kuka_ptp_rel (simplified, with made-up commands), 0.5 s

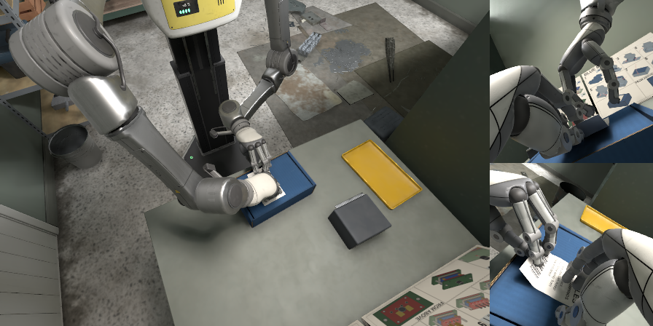R joints 95 31 -144 79 29 37 58, 621 -61 106, -14 3 -99, -4 100 4, 30, tips 15 27 134, 25 73 135, 7 73 135, -11 74 131. L joints 12 10 -61 87 -77 -66 102, 554 -22 94, 79 -1 -61, -61 -11 -79, 0, tips 18 -44 133, 29 -54 135, 5 -56 134, -11 -53 130. Torso joints 879. Base. Camera 876 -201 766, -47 19 -86, 43 90 -3

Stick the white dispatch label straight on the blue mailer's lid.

R: PTP_REL {A1 -5.61, A2 -5.19, A3 3.52, A4 -12.54, A5 -6.65, A6 8.43, A7 12.13}
R: GRIP(20.1)
R: SET_thumb({thumb_x 0.8, thumb_y 7.7, thumb_z -1.4})
R: SET_index({index_x -1.2, index_y -3.5, index_z -0.4})
R: SET_middle({middle_x 0.0, middle_y -2.1, middle_z -0.2})
L: PTP_REL {A1 0.15, A2 0.15, A3 -0.11, A4 0.23, A5 0.25, A6 -0.16, A7 -0.13}
L: SET_thumb({thumb_x 0.3, thumb_y 5.7, thumb_z 4.5})
L: SET_index({index_x 1.3, index_y -4.9, index_z 3.2})
L: SET_middle({middle_x 0.8, middle_y -2.0, middle_z 1.8})
